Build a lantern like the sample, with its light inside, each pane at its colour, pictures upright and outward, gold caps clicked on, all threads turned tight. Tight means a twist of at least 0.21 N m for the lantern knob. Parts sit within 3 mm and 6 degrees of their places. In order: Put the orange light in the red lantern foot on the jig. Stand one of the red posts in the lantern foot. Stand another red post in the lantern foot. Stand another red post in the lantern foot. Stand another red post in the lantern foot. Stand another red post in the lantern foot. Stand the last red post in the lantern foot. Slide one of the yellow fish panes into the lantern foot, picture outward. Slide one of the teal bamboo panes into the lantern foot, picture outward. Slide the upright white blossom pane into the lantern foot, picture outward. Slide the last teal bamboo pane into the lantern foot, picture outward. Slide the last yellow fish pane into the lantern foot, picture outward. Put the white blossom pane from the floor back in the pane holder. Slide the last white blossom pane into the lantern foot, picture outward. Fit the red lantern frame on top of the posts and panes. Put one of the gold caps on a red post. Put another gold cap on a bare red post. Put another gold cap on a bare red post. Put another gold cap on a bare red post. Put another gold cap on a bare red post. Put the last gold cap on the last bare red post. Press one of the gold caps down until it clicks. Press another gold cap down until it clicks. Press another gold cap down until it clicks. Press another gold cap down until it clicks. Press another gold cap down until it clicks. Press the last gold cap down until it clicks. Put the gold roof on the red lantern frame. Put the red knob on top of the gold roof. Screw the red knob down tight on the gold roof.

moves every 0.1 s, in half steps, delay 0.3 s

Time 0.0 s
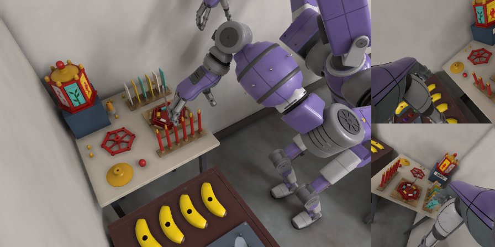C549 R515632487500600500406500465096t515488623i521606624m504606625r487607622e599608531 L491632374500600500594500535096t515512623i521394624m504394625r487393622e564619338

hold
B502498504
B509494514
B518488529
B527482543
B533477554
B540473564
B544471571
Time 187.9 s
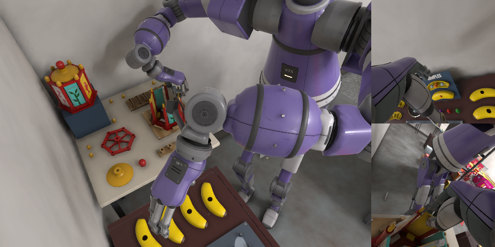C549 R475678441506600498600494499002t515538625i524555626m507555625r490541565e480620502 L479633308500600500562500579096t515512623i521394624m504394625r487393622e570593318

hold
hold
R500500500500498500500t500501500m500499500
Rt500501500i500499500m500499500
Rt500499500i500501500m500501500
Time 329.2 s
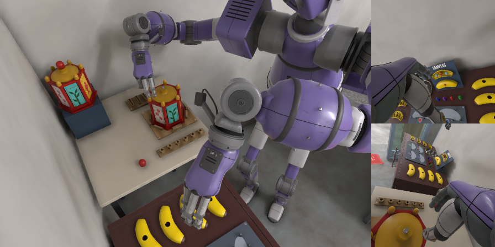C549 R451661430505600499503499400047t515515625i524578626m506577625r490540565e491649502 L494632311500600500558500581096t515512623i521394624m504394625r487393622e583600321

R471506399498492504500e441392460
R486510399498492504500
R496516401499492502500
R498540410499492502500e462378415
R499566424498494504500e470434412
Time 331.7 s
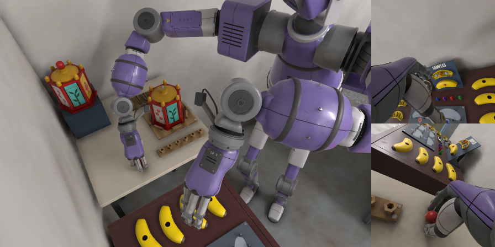C549 R439707384500600500525500403027t515525625i524566626m506568625r490540565e457614458 L495632311500600500558500581096t515512623i521394624m504394625r487393622e583600321

Rt501504499i499497499m500499500e501508507
Rt501511497i499494498m500497498r500501499e502516512
Rt502517496i499491498m500495498r500500497e503518514
R500498500t501515497m500495498
R500484500m500495498r500500497
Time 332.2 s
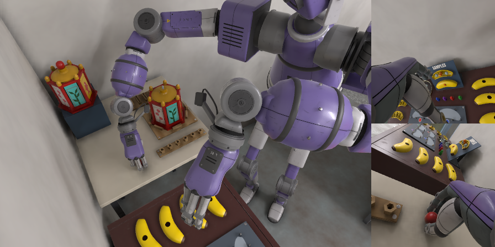C549 R439707384500600500525500403022t515526625i524563626m506564626r490540565e457615459 L495632311500600500558500581096t515512623i521394624m504394625r487393622e583600321

R500468500t501513496m500494497r500500497
R500440500t501514496
R500416500r500501497
R500398500t501515496i498491497r500501497
R501388503t502516496m499494498
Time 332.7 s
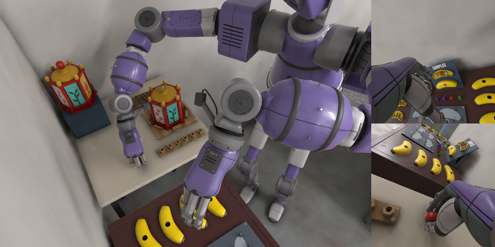C549 R439702384500600500525500403020t515528625i525562626m506564625r490540561e458616462 L494632311500600500558500581096t515512623i521394624m504394625r487393622e583600321

R501386509t502518495i498490497m499493498r500501498
R499388517500496500500m500493497r500501498
R500394532500482500500
R499408549501466498500r500501499
R499436569501446498500
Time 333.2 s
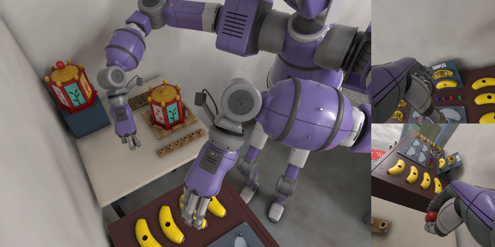C549 R439673385500600500525500403020t515528625i525562626m506563625r490542557e461608471 L495632311500600500558500581096t515512623i521394624m504394625r487393622e583600321

R499462586501430498500
R504484595501424498500
R511496598500420500500
R525502595500420500500
R536502591503422499500
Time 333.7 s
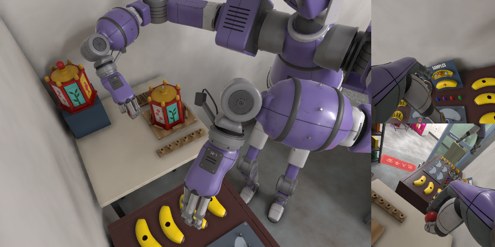C549 R439655402500600499564500423020t515528625i525562626m507564625r490543556e463607478 L495632311500600500558500581096t515512623i521394624m504394625r487393622e583600321

R550502588503422499500
R553502574503428499500
R536502548501452498500
R520502524501474498500
R512504512501486498500
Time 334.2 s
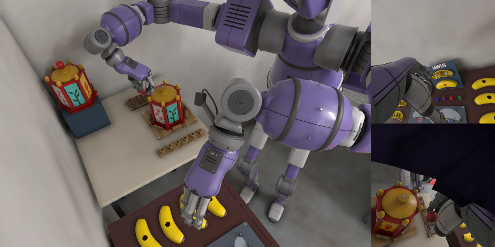C549 R448655427500600499599500483020t515528625i525562626m507564625r490543556e466611484 L494632311500600500558500581096t515512623i521394624m504394625r487393622e583600321

R511504511503488499500
R511504511501488498500
R512502512501488498500
R512502512500488500500
R511502511500486500500
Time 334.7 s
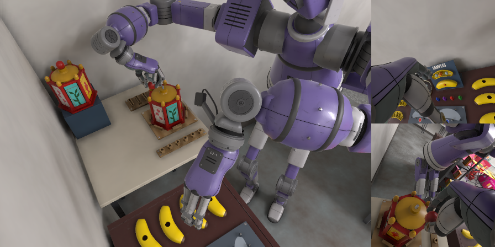C549 R454656433500600500600500505020t515528625i525562626m507564625r490543556e467614487 L495632311500600500558500581096t515512623i521394624m504394625r487393622e583600321

R511502511500488500500
R511502511500488500500i497489496e503502508
R512504512500488500500e503502508
R512504512500488500500
R516514518500490500500e508504516
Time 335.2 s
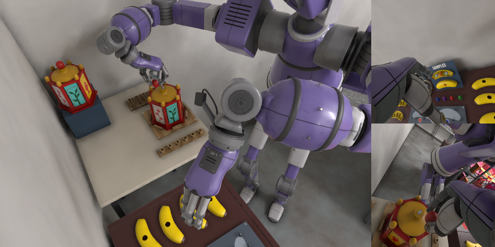C549 R457656436500600500599500516020t515528625i525562626m507564625r490543556e468616489 L495632311500600500558500581096t515512623i521394624m504394625r487393622e583600321

R522526526501494498500
R519522521
R510510508
hold
R498500499
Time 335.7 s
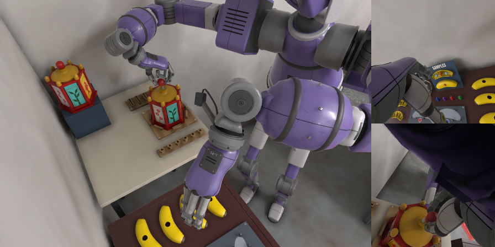C549 R461660441501600500597499525020t515528625i524562626m507563625r490543556e471617493 L495632311500600500558500581096t515512623i521394624m504394625r487393622e583599321

hold
R500502500e497490501 L500502500
Re500484500
Re500482500 Le502492501
Re500476500 L500502500e503488503
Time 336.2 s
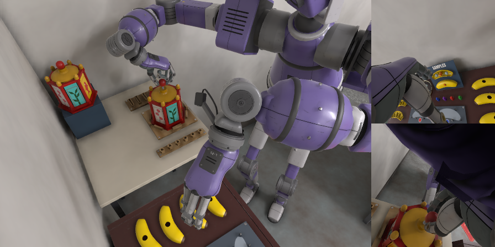C549 R462661441501600500597499525020t515528625i524562626m507563625r490543556e472618494 L495632311500600500558500581096t515512623i521394624m504394625r487393622e583599321

R500502500e500470500 L500504500e503486503
Re500462500 L500504500e504482506
Re499458497 Le505480509
R500502500e499450497 Le504474512
Re496444494 L500506500e505474515
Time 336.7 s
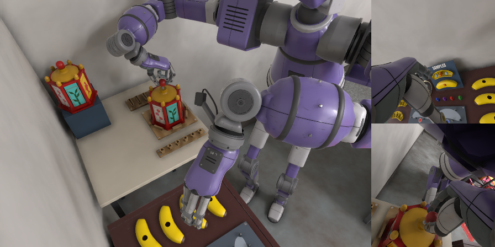C549 R462661441501600500597499525020t515528625i524562626m507563625r490543556e472612494 L494632311500600500558500581096t515512623i521394624m504394625r487393622e583597322

Re497442492 Le503472519
Re496442490 Le502472520
Re495444487 Le501472524
Re495448485 L500502500e500476526
R500498500e498452484 Le500478526
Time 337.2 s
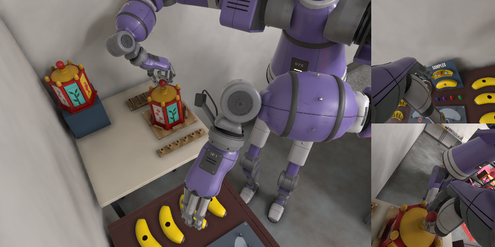C549 R462661441501600500597499525020t515528625i524562626m507563625r490543556e471599493 L495633311500600500558500582096t515512623i521394624m504394625r487393622e585590325

Re498458484 L500500500e500480526
Re499466487 Le499484523
R499498502e501476492 L500496500e500488520
R500496500499500502500e502484496 L502496501e501492513
R500498500
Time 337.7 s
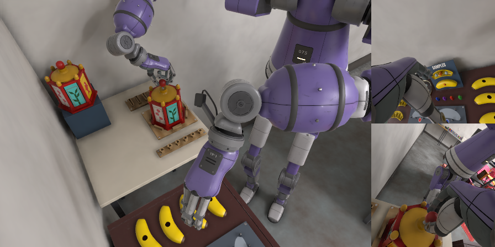C549 R462661441501600500597499525020t515528625i524562626m507563625r490543556e470585489 L494633311500600500558500581096t515512623i521394624m504394625r487393622e585583332

hold
L500500500
hold
hold
R498504499 L500496500
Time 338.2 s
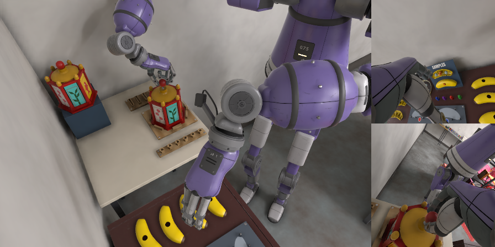C549 R462661441500600500597500525020t515528625i524562626m507563625r490543556e470581487 L495633311500600500558500581096t515512623i521394624m504394625r487393622e585582335

R497508501
R499512502
R500514500e498492490
R500514500e496490488
R500510500e498492490
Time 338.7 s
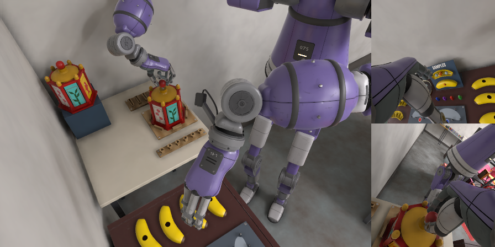C549 R461662441500600500597500525020t515528625i524562626m507563625r490543556e470581487 L495632311500600500558500581096t515512623i521394624m504394625r487393622e585582335

R500506500t502519494i499490497m499494498e498498495
hold
hold
R500504500
R500504500500508500500
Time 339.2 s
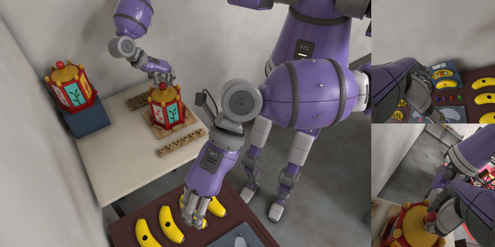C549 R461665441500600500597500525019t515528625i524562626m506563624r490543556e470580485 L495632311500600500558500581096t515512623i521394624m504394625r487393622e585581336

R500504500500546500500e509496525
R500504500499590502500e522508561
R500504500499612502500
R503504499498618499500
R503506499498618499500e587616612
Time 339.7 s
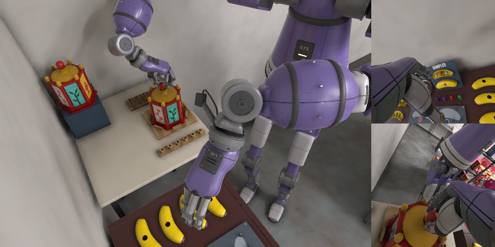C549 R461665441500600500600500503019t515529624i525562626m506563625r490543556e470579487 L495632311500600500558500581096t515512623i521394624m504394625r487393622e585581335

R501506498498618499500
R501504498500620500500e599566580
R500504500500618500500e597554564
R498504499500618500500e599560552
R498504499500616500500e598590524
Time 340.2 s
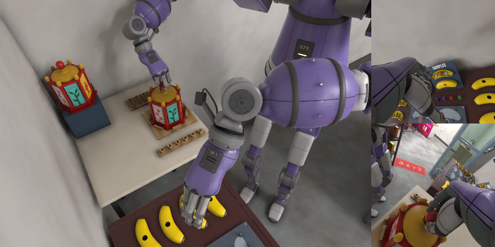C549 R462665441500600500551500414019t514528624i525562626m506563624r490543556e489600513 L495632312500600500558500581096t515512623i521394624m504394625r487393622e585581335

R498504499499616502500e589594505
R497504501499612502500
R497504501500612500500e549580471
R497504501500618500500
R497504501499620502500
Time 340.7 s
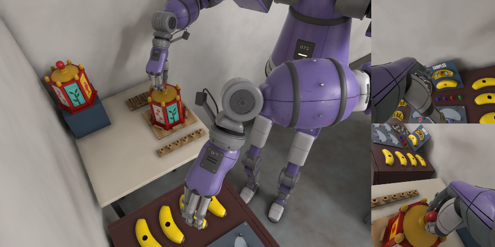C549 R462665441500600501450501413019t514528624i525562626m506563625r490543556e513619523 L495632311499600500558501581096t515512623i521394624m504394625r487393622e585581335

R497504503499616502500e483570417
R498502504500602500500
R498502504500580500500e474540428
R499502502500548500500
hold
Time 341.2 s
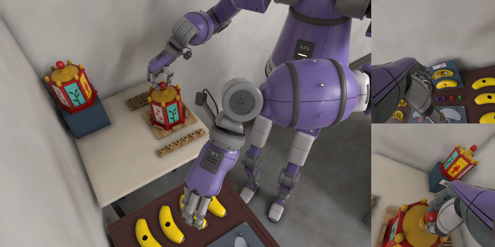C549 R461665441500600500400500499019t514528624i525562626m506563625r490543556e518640508 L495632311500600500558500582096t515512623i521394624m504394625r487393622e585581335

hold
hold
hold
Rt502511497i498494498m500496499
R499504502501492498500t500502500i500499500m500499500
R499504502502454496500t500499500i500501500m500501500
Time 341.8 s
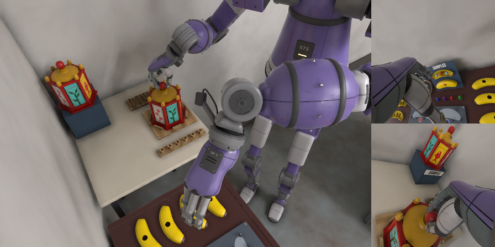C549 R461665441500600500404500528019t514528624i525562626m506564625r490543556e514645498 L495632311500600500558500581096t515512623i521394624m504394625r487393622e585581335

R497502501500414494500t500499500i500502500m500502500
R500502500501390492500t500499500i500502500m500503500
R500500500501384492500t499498500i500503500m500503500
R499498497503386493500t499493499i500510499m500507500r500499503
R499496497503386493500t500495500i499510499r500498506
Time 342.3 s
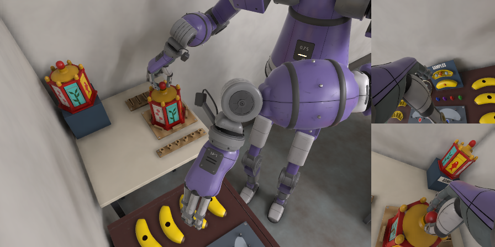C549 R461665441503600501401504485024t515526625i525564626m506565625r490543556e516640507 L495632311500600500558500581096t515512623i521394624m504394625r487393622e585581335

R500496496505388493500i499506500r500497507e446430516
R502496496506386496500i499501500r500499506
R502496496507386499500r500500504
R503498499507384499500i500499500m501500500r500500503
R503498499506388500500
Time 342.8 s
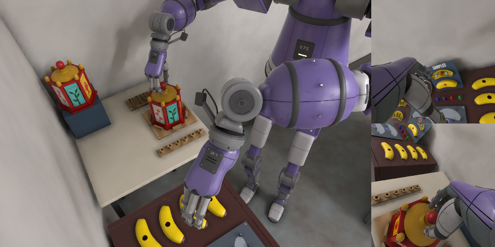C549 R461665441504599511464512408038t514520624i524574625m506572625r490540562e508619520 L495632311499600500558500582096t515512623i521394624m504394625r487393622e585581335

R504498500507384503500
R506500502507388505500
R506500502506386507500
R505500504503386508500 L500500500
R502498505503388508500
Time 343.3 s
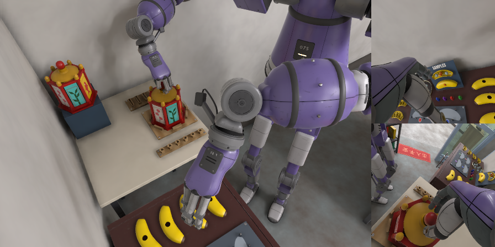C549 R462664441488598515563519425037t515520625i524573625m507572625r490540566e490605512 L495632311500600500558500581096t515512623i521394624m504394625r487393622e585581335

R501498507501386509500e461414447
R501498509499388508500e479448463
R501500509497388507500e490476478
R497500507495386507500e498492495
R495500507493386506500e506514511
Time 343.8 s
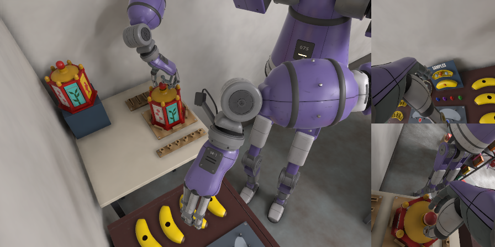C549 R462664441473596495595527517037t515520625i524573625m507572625r490540566e476583499 L494632311500600500558500581096t515512623i521394624m504394625r487393622e585581335

R495500507494396504500e514538528
R495498502497434503500e512534522
R498500499499478502500
hold
hold
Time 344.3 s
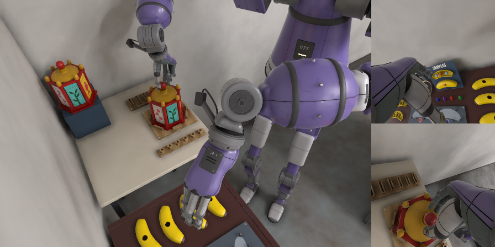C549 R462664442487594469537534587037t515520625i524573625m507572625r490540566e476584499 L495632311500600500558500581096t515512623i521394624m504394625r487393622e585581335

R500500500500500500500t500503500i500497500m500498500
R501500503500498500500t500506500i500495500m500496500
Ri500495500m500496500
R500500500t500505500i500495500m500496500
Rt501500500i500496500m500496501
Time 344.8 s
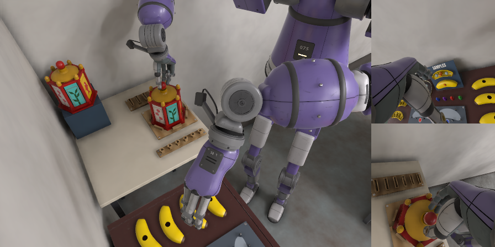C549 R462664442488594468532534588035t515522625i524571625m507571625r490540566e477586500 L495632311500600500558500581096t515512623i521394624m504394625r487393622e585581335

R500502500500508500500t501505499i500498500m500499500
R503502499500550500500t501515496i499495498m499496498r500501498
R506500496500594500500t502524492i498491497m499492496r500500497
R507500494500616500500t503523492i498490496m499492496r500500497
R506502492500620500500t504524492i498487496m500490496r500500497
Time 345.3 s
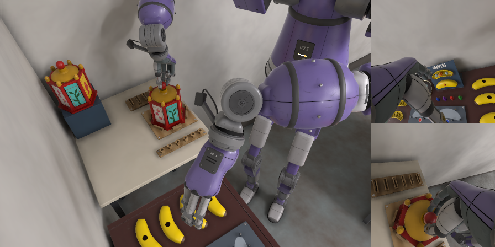C549 R462664442488594468534534588026t515525625i524565626m507566625r490540566e477586500 L495632311500600500558500581096t515512623i521394624m504394625r487393622e585581335

R506502492498620499500r500500497
R504500491498618499500t505524492r500500497e523554529
R499500491498618499500t505523492m500492497r500501497e525554528
R498502490500618500500t504521494i498489497m500493498r500501497
R497502492500618500500t504518494i498490497m500494498r500501497
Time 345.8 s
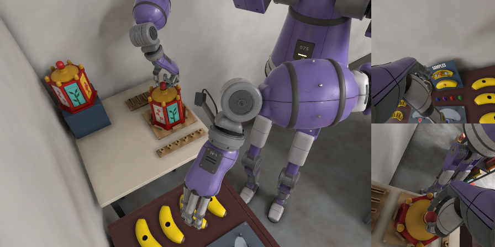C549 R462664441466594497593535509021t514529624i524565625m506564624r490540561e477589502 L494632311500600500558500581096t515512623i521394624m504394625r487393622e585581335

R495502491500620500500t503517495i498491497m500495498
R493502495500616500500t503515496i499493498m500496499r500501498
R492502494499618502500t503514496m500497499
R491502496499618502500r500501499
R490502498499616502500
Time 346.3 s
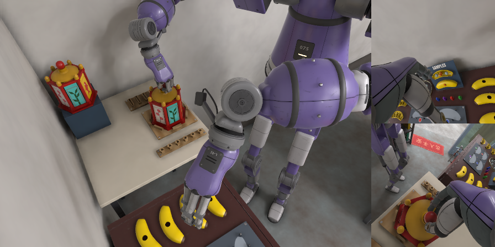C549 R462664440482594529551534421021t514528624i524565625m506564624r490542557e485602509 L495632312500600500558500581096t515512623i521394624m504394625r487393622e585581335

R491502501499616502500r500501500
R490502502500620500500t503517496i498492498m499496499
R491502505502618501500t503518495e515524500
R493502506501620503500e510522496
R494502508501620503500e507528488
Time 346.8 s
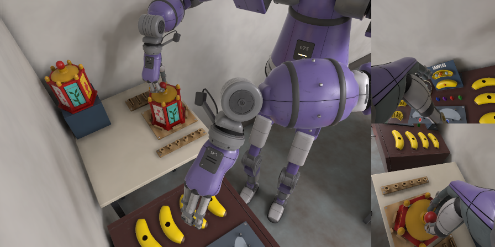C549 R461664440517594530454534418022t514527624i524564625m506564624r490543556e494613513 L495632311500600500558500581096t515512623i521394624m504394625r487393622e585581335

R494502508502618501500t503516496i499493498
R497502507502616501500
R499502508502616501500t503515496m501497499e477494482
R501502509502614501500i499494498e456448492
R503502508502604501500t504514497m500497499e451434493
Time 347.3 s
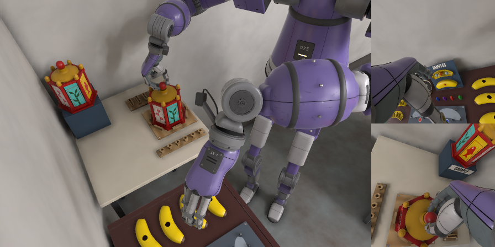C549 R461664441535594498406535505022t514527624i524564625m505564624r490543556e497620511 L495632311500600500558500581096t515512623i521394624m504394625r487393622e585581335

R502502505502564501500e468456493
R498502504502524501500
hold
hold
Ri499495499m500498499
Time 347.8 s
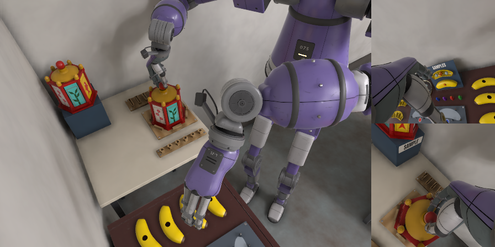C549 R461664442522594473440534572022t514527624i524564625m506564624r490543556e489613508 L495632311500600500558500581096t515512623i521394624m504394625r487393622e585581335

Rt502507498i499497499m500499499
Rt499500500i500499500m500500501e494488500
R496502500503472499500t500499500i500501500m500501500e491468507
R495502496503426499500t500499500i500502500m500502500
R496500494500394500500t500499500i500503500m500503500
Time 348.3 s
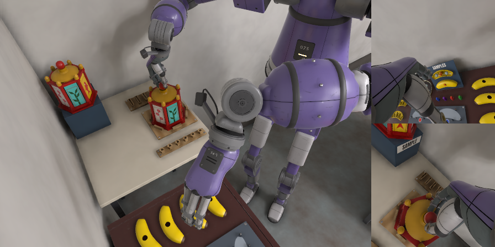C549 R461664442521594473440534572023t514526624i524564625m506564624r490543556e489612508 L495632311500600500558500581096t515512623i521394624m504394625r487393622e585581335

R497500492500382500500t500498500i500503500m500503500
R497498492499382502500t500495499i500505500m500506500r500498504
R501500492499382502500t501496500i500505501m500505501r500497506
R503500493500382500500t501498500r500497507
R506500492500380500500i500502500r500499506
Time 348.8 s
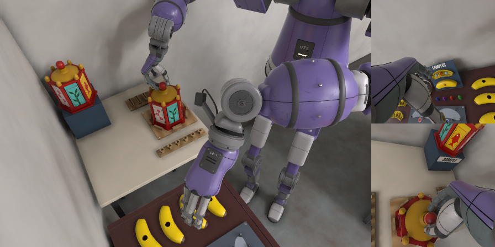C549 R460664441535594497407535509029t514523625i524567625m506567624r490543556e490607512 L495632311500600500558500581096t515512623i521394624m504394625r487393622e585581336

R505500493500382500500t500501500m501501500r500500504
R506500496500382500500
R508500497500382500500r500500501
R509500499500382500500r500500501
R508500501500382500500e473468482
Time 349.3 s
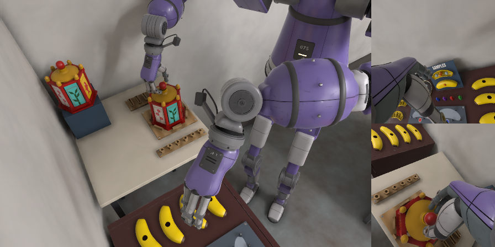C549 R461664440519594529449535421037t515520624i524572625m506572625r490540565e492605515 L495632311500600500558500581096t515512623i521394624m504394625r487393622e585581336

R508500501500382500500e469462476
R507500503500380500500
R506498507500382500500
R505500509500382500500
R503500508500384500500
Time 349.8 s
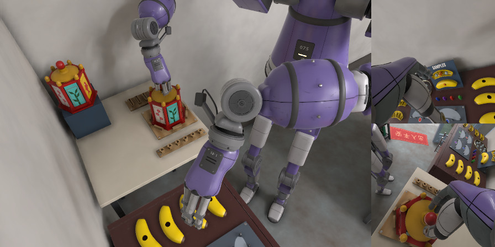C549 R462664440483594530547535419037t515521624i524572625m507573625r490540566e485597510 L495632311500600500558500582096t515512623i521394624m504394625r487393622e585581335

R501500507500382500500
R501500509500382500500
R498500510501382498500
R496500509501384498500
R493500506500386500500
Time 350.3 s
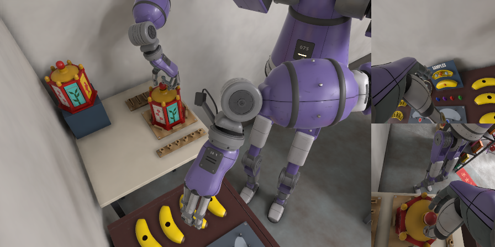C549 R462664441465594498594535506037t515521624i524572625m507573625r490540566e478589503 L495632311500600500558500581096t515512623i521394624m504394625r487393622e585581335

R494500504500388500500
R495500502500414500500
R497500501500458500500
hold
hold
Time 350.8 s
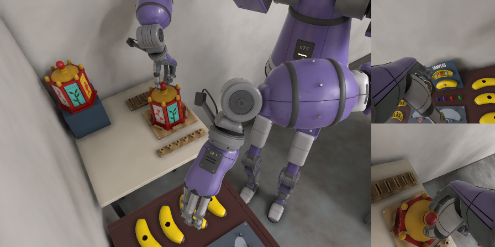C549 R462664442485594469542534584037t515521624i524572625m507573625r490540566e476585499 L495632311500600500558500581096t515512623i521394624m504394625r487393622e585581335

R500500500500500500500t500503500i500498500m500497500
Rt500505500i500496500m500495500
Rt500505500
Rt500505500i500496500m500495500
Rt500499500i500496500
R500500500500508500500t500501500i500501500m499500500
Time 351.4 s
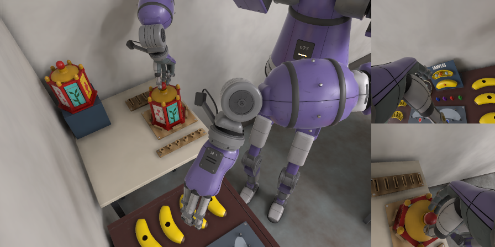C549 R462664442489594468532534588030t515524624i524570625m507569625r490540566e476586500 L495632311500600500558500581096t515512623i521394624m504394625r487393622e585581335

R504500500500548500500t501511497i499497499m499496498r500500499
R506502496500594500500t502523493i499492498m499491496r500500497
R507502494500616500500t504533487i498486496m500486494
R507500494500620500500i498486496r500500497
R505502493500620500500i498486495m500487495r500500497
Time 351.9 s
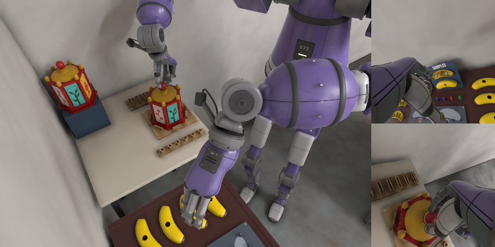C549 R462664442481594471552534578023t514527624i523566625m506565624r490540566e476585500 L495632311500600500558500581096t515512623i521394624m504394625r487393622e585581335

R503502493500618500500t504528489i498487496e512524522
R501502492500618500500t504525491i498488497m499489496r500500497e517526527
R499502491498620499500t504521493i498491498m500491497r500501497e524532532
R497502492498616499500t504518495i499493498m500493498
R497502492500618500500t503515496i499494498m500495498r500501497
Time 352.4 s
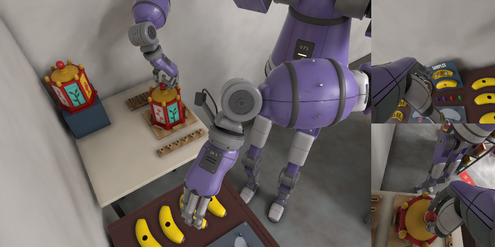C549 R462664441466594505593535489020t514529624i524565625m506563624r490540561e478588502 L494632311500600500558500581096t515512623i521394624m504394625r487393622e585581335

R494502493500618500500t502512497i499496499m500497499r500501498
R493502495499620502500t502511497i499498499m500498499
R493502497499618502500t502510498m500499500r500501499e530530526
R492502499499616502500t503512497i499497499m500498499r500501499e526520522
R491502501499618502500t503517496i499494499m500495499
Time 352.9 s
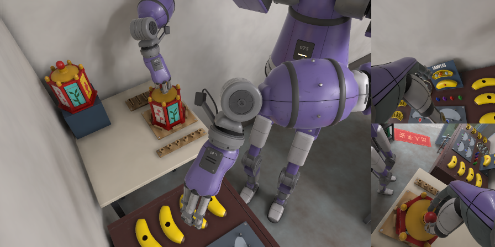C549 R461664440489594533532535412022t514527624i524565625m506563624r490542557e485597510 L494632311500600500558500581096t515512623i521394624m504394625r487393622e585581335

R490502502499618502500t504520495i499493499m500494498
R492502503499620502500t504521494i499493498m500494498
R493502506499620502500t504519495i499494498
R495502507500618500500t503516495i499495498m500496498e497510492
R497502507500618500500t503514496i499496499m500497499e490506487
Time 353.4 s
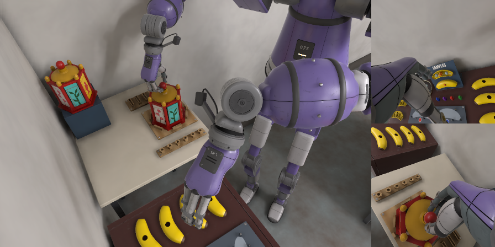C549 R461664441521594528445535424022t514527624i523565625m506563624r490543556e491604515 L495632311500600500558500581096t515512623i521394624m504394625r487393622e585581335

R499502508502618501500t503513497i499497499e484504482
R499502508502618501500t504515496i499496499m500496499
R501502507502620501500i499495499m500495498
R503502508502618501500t504516496e472490473
R504502506502616501500e470484472
